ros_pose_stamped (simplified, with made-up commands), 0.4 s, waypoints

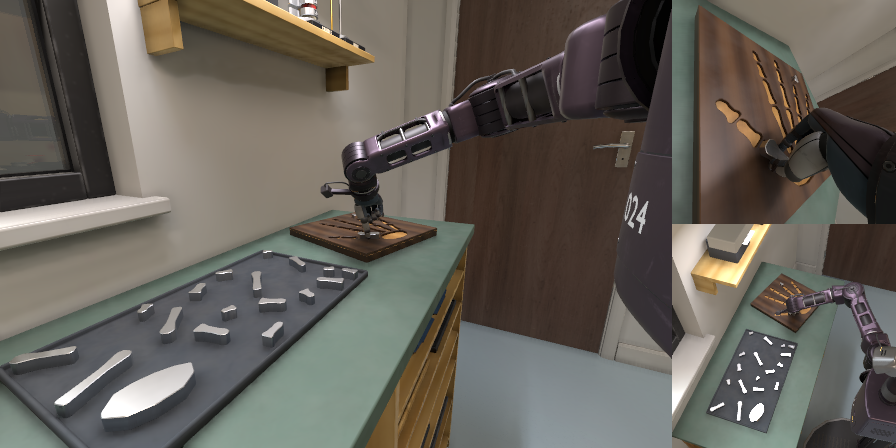R 434 -524 37, -17 -6 -98, 31 -95 1, 5, tips 13 26 104, 13 50 106, 5 37 58, -8 34 52, -18 34 47. Base. Camera 202 182 260, 40 -88 -26, -91 -40 -2
pose: {position: {x: 0.4343, y: -0.5235, z: 0.0368}, orientation: {x: 0.984, y: 0.156, z: -0.089, w: 0.017}}
gripper: {position: 0.0049}
thumb: {thumb_x: 0.0132, thumb_y: 0.0257, thumb_z: 0.1043}
index: {index_x: 0.0131, index_y: 0.0497, index_z: 0.1056}
middle: {middle_x: 0.0054, middle_y: 0.0366, middle_z: 0.0579}
ring: {ring_x: -0.0081, ring_y: 0.0343, ring_z: 0.0515}
little: {little_x: -0.0180, little_y: 0.0337, little_z: 0.0470}
base: {forward: 0.0000, left: 0.0000, turn_left: 0.000}

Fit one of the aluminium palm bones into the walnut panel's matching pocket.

pose: {position: {x: 0.4346, y: -0.5242, z: 0.0369}, orientation: {x: 0.984, y: 0.156, z: -0.089, w: 0.016}}
gripper: {position: 0.0187}
thumb: {thumb_x: 0.0131, thumb_y: 0.0158, thumb_z: 0.1042}
index: {index_x: 0.0126, index_y: 0.0615, index_z: 0.1053}
middle: {middle_x: 0.0053, middle_y: 0.0365, middle_z: 0.0585}
ring: {ring_x: -0.0082, ring_y: 0.0345, ring_z: 0.0521}
little: {little_x: -0.0180, little_y: 0.0337, little_z: 0.0480}
base: {forward: 0.0001, left: 0.0001, turn_left: 0.000}
